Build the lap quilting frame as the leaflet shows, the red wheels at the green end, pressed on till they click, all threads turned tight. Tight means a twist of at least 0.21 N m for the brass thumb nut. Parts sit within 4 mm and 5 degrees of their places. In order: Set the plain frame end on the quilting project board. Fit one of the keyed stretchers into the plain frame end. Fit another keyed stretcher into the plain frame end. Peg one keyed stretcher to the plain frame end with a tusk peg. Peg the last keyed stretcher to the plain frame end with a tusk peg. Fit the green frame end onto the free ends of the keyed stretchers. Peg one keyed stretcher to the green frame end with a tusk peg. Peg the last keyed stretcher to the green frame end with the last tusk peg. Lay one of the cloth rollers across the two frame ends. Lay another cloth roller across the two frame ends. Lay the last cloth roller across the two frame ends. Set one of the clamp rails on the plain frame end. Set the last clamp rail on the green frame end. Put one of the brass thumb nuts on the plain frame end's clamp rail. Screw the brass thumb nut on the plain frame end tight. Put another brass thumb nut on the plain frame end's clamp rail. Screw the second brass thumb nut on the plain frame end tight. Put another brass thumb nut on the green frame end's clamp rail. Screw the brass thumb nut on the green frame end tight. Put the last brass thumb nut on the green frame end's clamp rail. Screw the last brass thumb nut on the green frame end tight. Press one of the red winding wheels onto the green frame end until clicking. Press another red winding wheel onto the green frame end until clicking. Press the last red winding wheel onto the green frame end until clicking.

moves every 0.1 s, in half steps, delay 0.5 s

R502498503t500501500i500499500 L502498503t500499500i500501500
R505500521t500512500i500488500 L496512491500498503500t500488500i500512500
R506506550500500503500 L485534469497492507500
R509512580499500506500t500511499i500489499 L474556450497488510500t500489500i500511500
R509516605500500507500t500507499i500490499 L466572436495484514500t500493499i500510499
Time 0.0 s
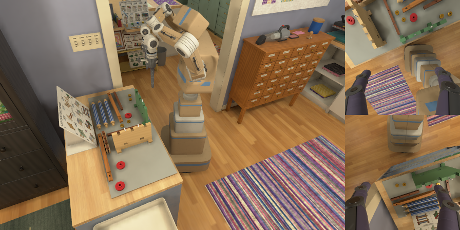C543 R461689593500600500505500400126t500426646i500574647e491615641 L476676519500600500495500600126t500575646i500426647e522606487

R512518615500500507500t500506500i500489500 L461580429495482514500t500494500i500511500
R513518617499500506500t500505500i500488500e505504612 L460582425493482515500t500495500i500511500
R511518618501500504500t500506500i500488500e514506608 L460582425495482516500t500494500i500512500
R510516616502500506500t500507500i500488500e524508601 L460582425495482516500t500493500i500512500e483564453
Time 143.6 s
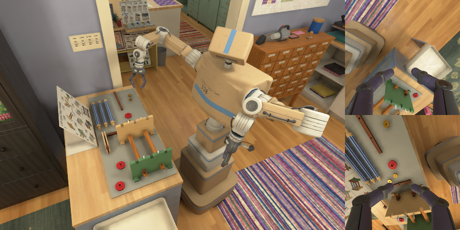C543 R442713540490598481599511502034t500474646i500525647e479642597 L572698386486599490473487405035t500526646i500475647e633625382

B499484573
B499485569
B499486564
B498487559
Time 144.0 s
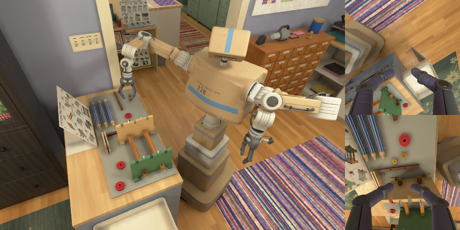C543 R432713511495598479596511526034t500474646i500525647e455642575 L596698393489599487497486401035t500526646i500475647e657625404

B498489552
B498491546
B499491540
B500492532
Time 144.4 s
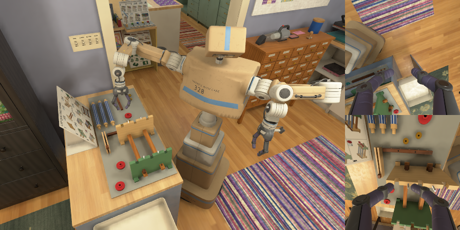C543 R428714487500597478589510544034t500474646i500525647e439642552 L613697405493598484517486402035t500526646i500475647e672625426

B500493525
B500495518
B500497511
hold
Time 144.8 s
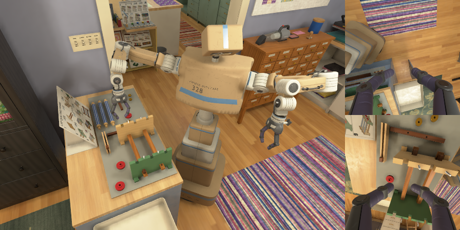C543 R432713470502598478582511556034t500474646i500525647e433640537 L626698412494599484529486405035t500526646i500475647e680627440

hold
hold
R482526496500504497500 L502502496
R461552491498510494500
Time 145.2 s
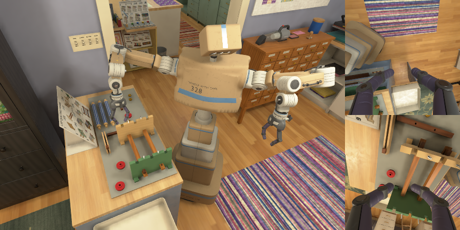C543 R432713462504598478578511561034t500474646i500525647e429641528 L630698417495599484536486408035t500526646i500475647e683627450

R443574487497514492500
R432584485497516492500e488556501 L502502496
R421586486497520490500e491560487
R417580488497522490500e493554480
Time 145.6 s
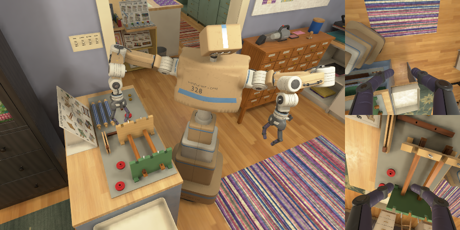C543 R431715461504598478579510561034t500474646i500525647e429641527 L630698417495599484536486408035t500526646i500475647e683627451

R425580488496520491500
R439578487495516494500
R461566491498510497500
R481548494
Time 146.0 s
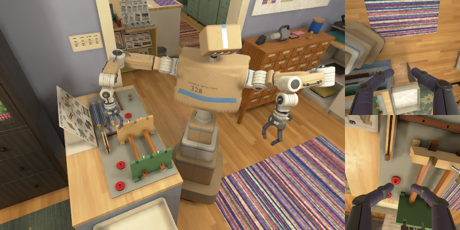C543 R420729459508597477585506553034t500474646i500525647e427648525 L630698417495599484536486408035t500526646i500475647e683627451

R495526496498502501500
hold
hold
hold
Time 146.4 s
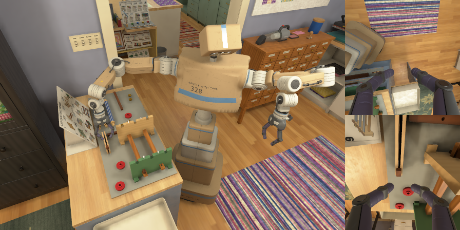C543 R404747457512596474591500541034t500474646i500525647e428658516 L630698417495599484536486408035t500526646i500475647e683627451

hold
hold
R503502498
R504504495
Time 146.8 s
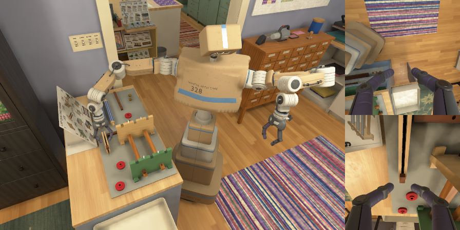C543 R403750457511596473592500540034t500474646i500525647e428660515 L630698418495599484536486408035t500526646i500475647e683627451

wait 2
R506500498
hold
R506502498
R505514494
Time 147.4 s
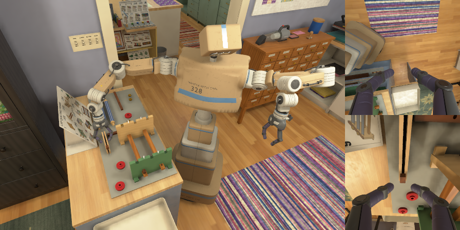C543 R403751456511596473592500540034t500474646i500525647e428660514 L630698417495599484536486408035t500526646i500475647e683627451

R507530490
R509538489
R507536490
R507534490
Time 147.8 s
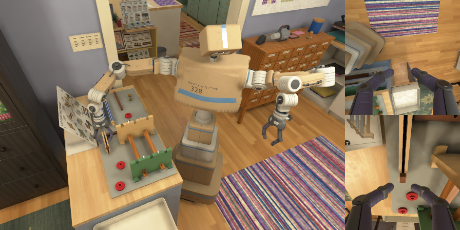C543 R403751456511596473592501540034t500474646i500525647e428660514 L630698417495599484536486408035t500526646i500475647e683627451

R507528490
R506516495
hold
R504500499
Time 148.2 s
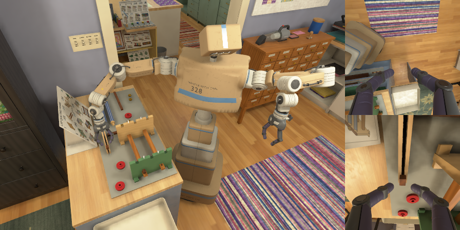C543 R404757454512596473592500540034t500474646i500525647e429664511 L630698417495599484536486408035t500526646i500475647e683627451

hold
Rt500504500i500495500
hold
Rt500504500i500495500
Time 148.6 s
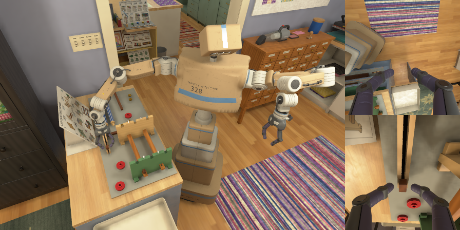C543 R405761453511596473592500540034t500474646i500525647e430666509 L630698417495599484536486408035t500526646i500475647e683627451

Rt500504500i500495500
Rt500504500i500495500
Rt500504500i500495500
Rt500504500i500495500
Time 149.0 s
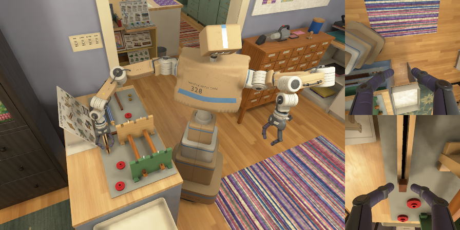C543 R405761453511596473592500540029t500477646i500522647e430666509 L630698417495599484536486408035t500526646i500475647e683627451

Rt500504500i500495500
Rt500504500i500495500
Rt500499500i500498499
Rt500510496i500482492
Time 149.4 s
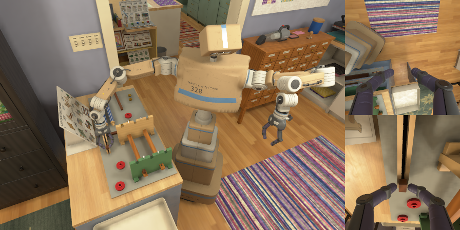C543 R405761453511596473592500540020t500481646i500517647e430666509 L630698417495599484536486408035t500526646i500475647e683627451

Rt500521489i500468481
R504496499t500529484i500459472
R504474499
R504450499500498500500
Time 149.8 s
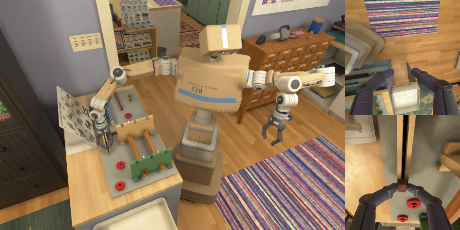C543 R405761453511596473592500540014t500484646i500514647e430666509 L630698417495599484536486408035t500526646i500475647e683627451

R512430499501490502500
R521418502504478505500
R538408502504458509500
R552402504507440513500
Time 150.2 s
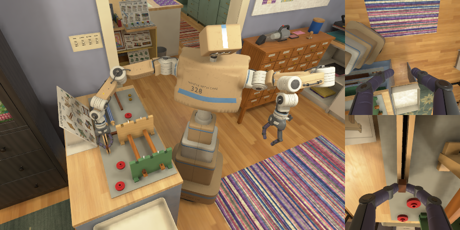C543 R405761453511596473592500540009t500486645i500512646e430666509 L630698417495599484536486408035t500526646i500475647e683627451

R560400504509432516500
R560402504509430516500
R560408504509430516500
R562418504509430513500
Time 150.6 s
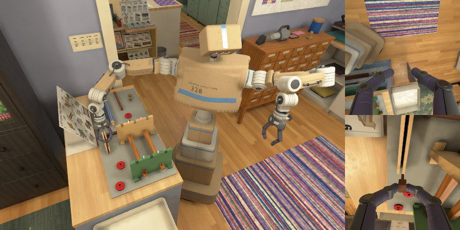C543 R408742454511596476584504555009t500486645i500512646e428656514 L630698417495599484536486408035t500526646i500475647e683627451

R562442504510430510500e516454491
R561468503511428509500e519454489
R557486503510432507500e516466488
R551496502509438506500
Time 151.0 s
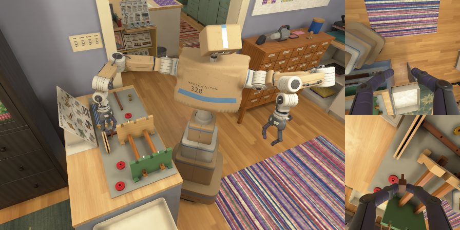C543 R418724455510598484553508585009t500486645i500512646e429647514 L630698417495599484536486408035t500526646i500475647e683627451

R541500502508450504500
R530500500507466503500
R517502500503484500500
hold
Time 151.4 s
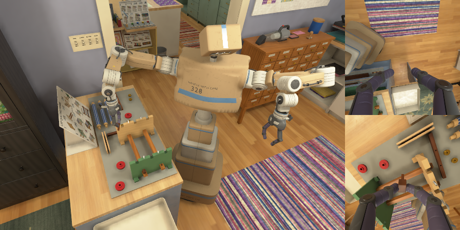C543 R430713457506600495504505600009t500486645i500512646e433636511 L630698417495599484536486408035t500526646i500475647e683627451

hold
hold
hold
hold
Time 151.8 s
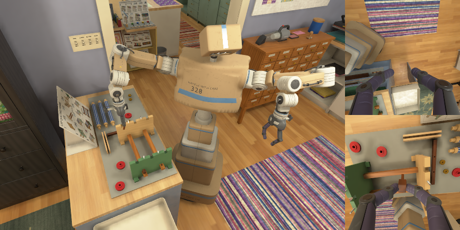C543 R438713458504600501471500596009t500486645i500512646e437632507 L630698417495599484536486408035t500526646i500475647e683627451

B503501504
B510505515
B520511531
B530516544
B536519553
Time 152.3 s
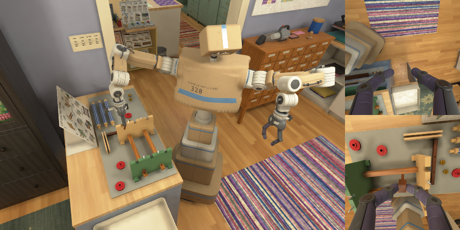C543 R438713458504600501471500596009t500486645i500512646e436632507 L630698417495599484536486408035t500526646i500475647e683627451

B538520557
B536520555
B532517547
B523512534
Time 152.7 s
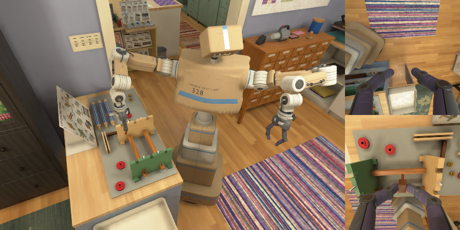C543 R443713445504600501466501594009t500486645i500512646e438632497 L637697416497598483541486410035t500526646i500475647e687627451

B512506518
R500500500
hold
hold
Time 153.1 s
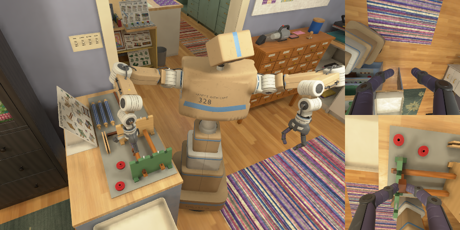C543 R460713408504600502451500587009t500486645i500512646e447632460 L657698410499599483555486418035t500526646i500475647e700627454

hold
hold
hold
hold
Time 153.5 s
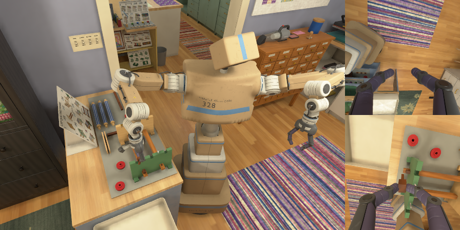C543 R466713399504600502447500585009t500486645i500512646e452632446 L663698410500599483559486420035t500526646i500475647e705627456

hold
hold
hold
R515508504503484500500
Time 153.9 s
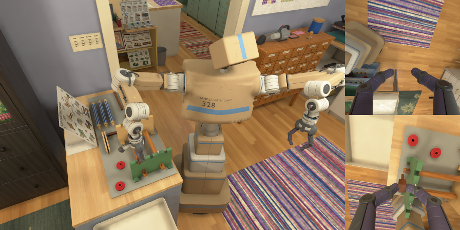C543 R466713399504600502447500585009t500486645i500512646e452632446 L663698410500599483559486420035t500526646i500475647e705627456

R529516509506466501500 L503502498
R538524512508452501500
R545526514510442500500
R548528515512438499500
R548528515512438499500
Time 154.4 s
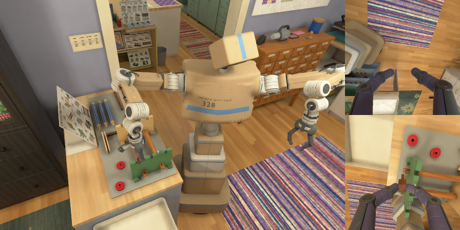C543 R466713399504600502447500585009t500486645i500512646e452632446 L663698410500599483559486420035t500526646i500475647e705627456

R549530516512436499500
R551530515513436498500
R549528516514438495500e524506475
R548528515514440492500e524504478
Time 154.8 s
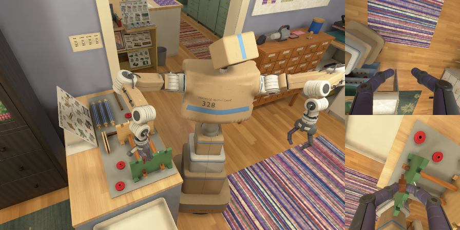C543 R473718402501600508423496564009t500486645i500512646e455632442 L663698410500599483559486420035t500526646i500475647e705627456

R546530516514440492500
R545534517515442494500
R537544520513448493500
R526556526511460495500
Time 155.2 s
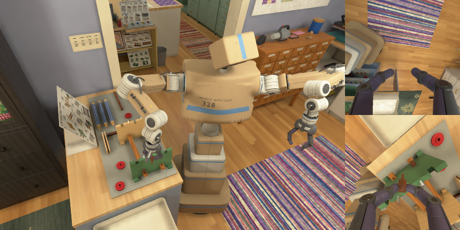C543 R483724406496599517403492522009t500486645i500512646e462633435 L663698410500599483559486420035t500526646i500475647e705627456

R512562526508474497500
R502558523503488498500e474548499
R497550517e465546506
R495540514
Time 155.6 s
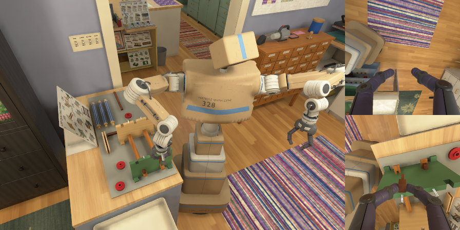C543 R492730411491597524403497478009t500486645i500512646e471634428 L663698410500599483559486420035t500526646i500475647e705627456

R497524507 L505502496
R501508502
hold
hold
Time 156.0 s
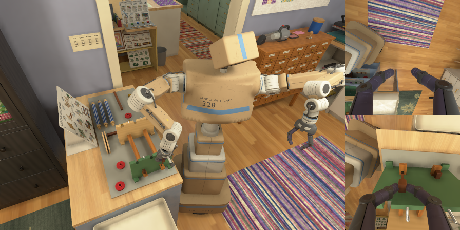C543 R495743417489595528410502457009t500486645i500512646e472644423 L663698410500599483559486420035t500526646i500475647e705627456

hold
R500500497500498500500
R502502499
R500506503
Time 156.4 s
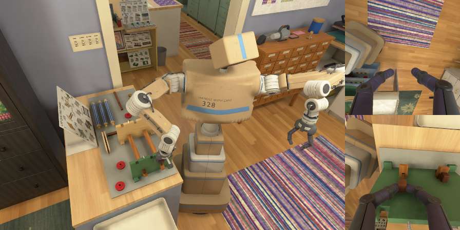C543 R494747419489596527409502458009t500486645i500512646e471646423 L663698410500599483559486420035t500526646i500475647e705627456

R498510504
R500510503
R500512500
R502512499
R502512499e481516508
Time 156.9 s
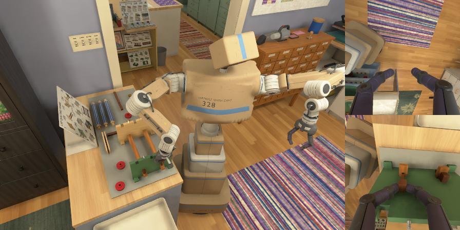C543 R494747419489596527410502457009t500486645i500512646e471646423 L663698410500599483559486420035t500526646i500475647e705627456

R502512499e481520508
R502512499e481522508
R503510498e481518508
R503512498
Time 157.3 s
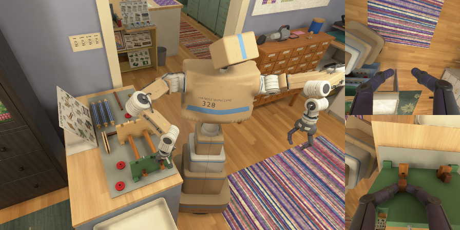C543 R493749420489596527410502457009t500486645i500512646e471648423 L663698410500599483559486420035t500526646i500475647e705627456

R502512499
R502512499
R503512498
R503512498
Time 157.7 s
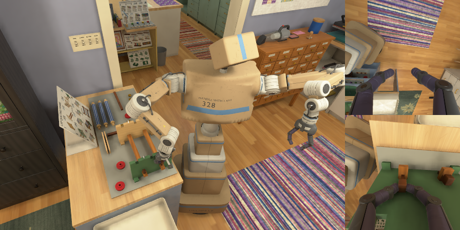C543 R493751420489596527410502457009t500486645i500512646e470650423 L663698410500599483559486420035t500526646i500475647e705627456

R503512498
R503512498
R503512498
R503512498
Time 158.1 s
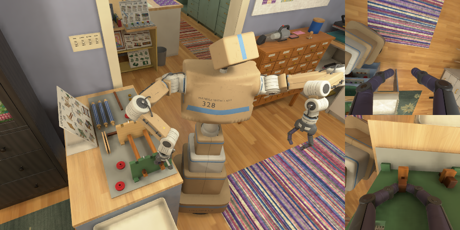C543 R493754420489596527410502457009t500486645i500512646e470653423 L663698410500599483559486420035t500526646i500475647e705627456

R503512498
R503510498
R503508498
hold
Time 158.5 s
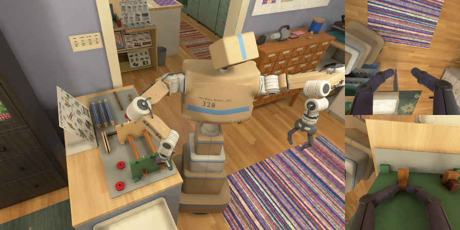C543 R493756420489596527410502457009t500486645i500512646e470654422 L663698410500599483559486420035t500526646i500475647e705627456

hold
R502500499 L503502498
hold
hold
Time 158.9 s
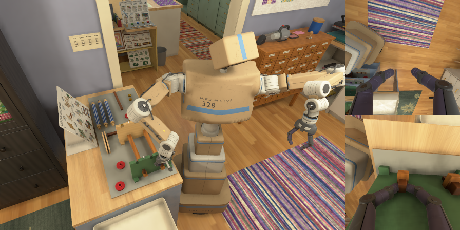C543 R493758419489596527410502457009t500486645i500512646e471656422 L663698410500599483559486420035t500526646i500475647e705627456

R503502498
hold
hold
Rt500517492i500474486
Rt500503499i500495499
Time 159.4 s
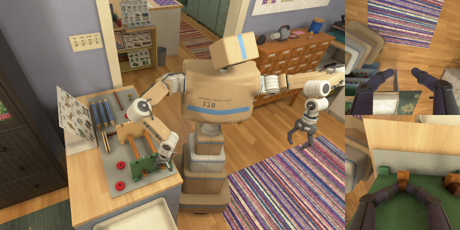C543 R493758420489596527410502457009t500486645i500512646e471656422 L663698410500599483559486420035t500526646i500475647e705627456

Rt500498500i500501500
Rt500496500i500503500
Rt500492500i500509500
Rt500488501i500512500
Rt500493501i500510500
Ri500505500
R502492496
R505470489
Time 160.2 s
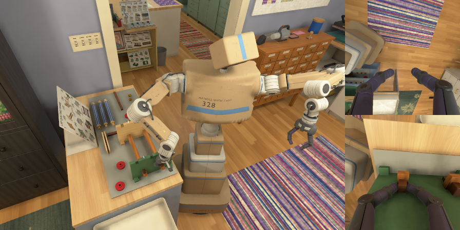C543 R493758419489596527410502457016t500483645i500515646e471656422 L663698410500599483559486420035t500526646i500475647e705627456

R506444481498504501500
R503424473497514502500
R492412469492530503500
R479400464488548504500e455438547
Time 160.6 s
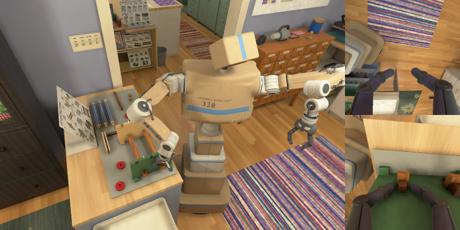C543 R493758420489596527410502457034t500475646i500525646e471656422 L663698410500599483559486420035t500526646i500475647e705627456

R471392460484560505500e455428557
R468388456484566505500e460430561
R468398456484568505500e468440558
R468424456484568502500e469464549
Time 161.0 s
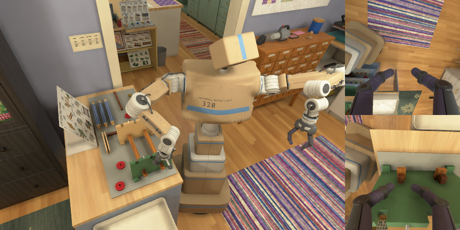C543 R493743415491596525406499467034t500475646i500525646e468646425 L663698410500599483559486420035t500526646i500475647e705627456

R467452457484568502500
R468476459487564499500
R473490463489556498500 L504502495
R482498471492542499500
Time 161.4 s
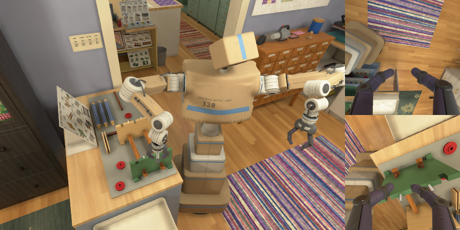C543 R487723407497599517400496506034t500475646i500525646e464635433 L663698410500599483559486420035t500526646i500475647e705627456

R489500481493530500500
hold
R502502496
hold
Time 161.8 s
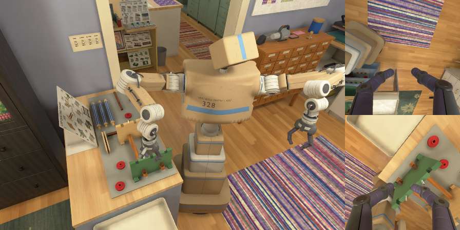C543 R480714399503600506414499551034t500475646i500525646e460630439 L663698410500599483559486420035t500526646i500475647e705627456

hold
hold
hold
R500502497
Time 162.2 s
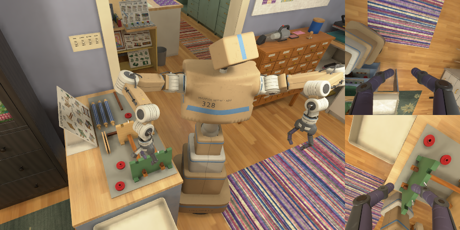C543 R478713396504600502425502566034t500475646i500525646e457631441 L663698410500599483559486420035t500526646i500475647e705627456

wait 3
B499499498
B495497488
R502500499 B487493472
B480489456
